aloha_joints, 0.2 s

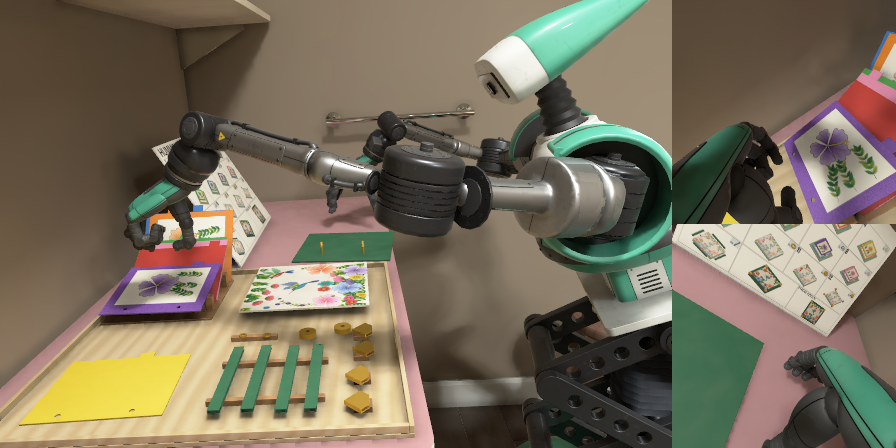R joints 74 69 -38 118 61 -85 42, 572 -294 58, -1 -1 -100, 100 -6 -1, 96, tips 15 -10 124, 21 104 125, 4 104 125, -12 104 122, -28 103 103. L joints 124 41 -90 63 79 -67 37, 765 268 125, 3 -11 -99, -99 -16 -1, 16, tips 17 -25 107, 17 -69 108, 6 -43 74, -10 -40 66, -22 -39 59. Torso joints 84. Base. Camera 287 1041 385, 23 -94 -26, -97 -22 -7
[2.156, 0.708, -1.562, 1.107, 1.374, -1.171, 0.641, 0.17, 0.017, -0.025, 0.107, 0.017, -0.069, 0.108, 0.006, -0.043, 0.074, -0.010, -0.040, 0.066, -0.022, -0.039, 0.059, 1.292, 1.202, -0.658, 2.062, 1.057, -1.481, 0.736, 1.00, 0.015, -0.010, 0.124, 0.021, 0.104, 0.125, 0.004, 0.104, 0.125, -0.012, 0.104, 0.122, -0.028, 0.103, 0.103, 0.084, 0.000, 0.000, 0.000]

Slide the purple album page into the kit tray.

[2.138, 0.628, -1.566, 1.103, 1.350, -1.149, 0.747, 0.17, 0.018, -0.024, 0.107, 0.017, -0.068, 0.108, 0.006, -0.044, 0.074, -0.010, -0.040, 0.066, -0.021, -0.039, 0.060, 1.290, 1.202, -0.658, 2.060, 1.056, -1.480, 0.736, 1.00, 0.016, -0.010, 0.124, 0.021, 0.103, 0.125, 0.004, 0.104, 0.125, -0.013, 0.105, 0.122, -0.028, 0.103, 0.103, 0.084, 0.000, 0.000, 0.000]
